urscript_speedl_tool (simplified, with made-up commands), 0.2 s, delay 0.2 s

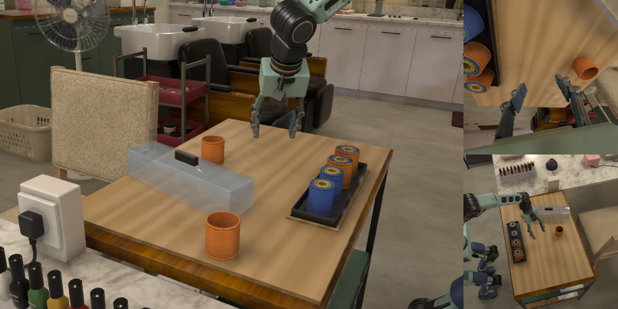R 114 322 970, -1 89 45, -100 1 -5, 74. Base. Camera 443, 2 37 93, 100 -4 0

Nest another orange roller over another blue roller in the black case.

speedl(in_tool([-0.087, 0.216, 0.047, 0.00, 0.00, 0.00]), a=5)
rq_move(119)
set_base([0.000, 0.000, 0.00])
